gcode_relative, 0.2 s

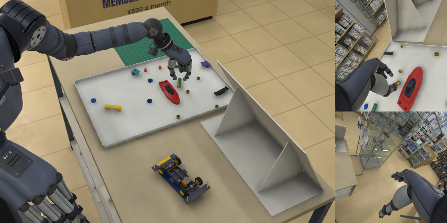R 472 -189 468, 0 0 -100, 100 0 0, 96, tips 15 -12 123, 21 106 124, 4 106 125, -13 107 122, -28 104 102. L 341 652 57, 0 -1 -100, -95 -30 0, 10, tips 16 -29 124, 15 -65 125, 7 -43 75, -10 -40 66, -22 -39 60. Base. Camera 789 -418 1010, -30 65 -70, 91 42 0

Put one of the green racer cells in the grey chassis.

T2 G91 G1 X-7.5 Y14.2 Z-2.1 A0.3 B0.1 C1.7 S10.6
